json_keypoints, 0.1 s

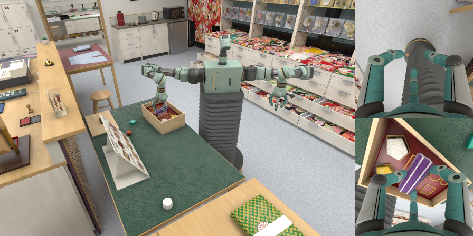R 216 -468 151, -7 -6 -100, -78 -62 9, 60, tips 0 -25 147, 39 22 147, -39 22 147. L 330 330 200, 0 1 -100, 89 -46 0, 50, tips 0 33 146, 28 -17 147, -29 -16 146. Base. Camera 1620 -316 972, -84 -2 -55, 0 100 -4
{"right": {"points": [224.2, -460.8, 270.3, 247.4, -443.1, 147.1, 184.7, -492.9, 154.4], "thumb": [0.0, -25.2, 146.9], "index": [38.5, 22.3, 147.0], "middle": [-39.1, 22.0, 147.0]}, "left": {"points": [329.8, 329.2, 320.0, 360.8, 314.1, 199.9, 298.7, 346.4, 200.2], "thumb": [0.0, 33.2, 146.5], "index": [28.4, -16.6, 146.6], "middle": [-28.5, -16.4, 146.3]}, "base": [0.0, 0.0, 0.000]}

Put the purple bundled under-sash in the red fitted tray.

{"right": {"points": [204.5, -443.7, 262.4, 221.6, -432.2, 139.7, 167.6, -469.0, 146.3], "thumb": [0.0, -18.7, 144.8], "index": [33.6, 16.9, 146.3], "middle": [-34.3, 16.7, 146.3]}, "left": {"points": [329.4, 329.0, 320.3, 360.6, 313.9, 200.2, 298.5, 346.2, 200.5], "thumb": [0.0, 33.9, 146.4], "index": [28.3, -16.7, 146.6], "middle": [-29.4, -16.8, 146.6]}, "base": [-0.1, 0.0, 0.000]}
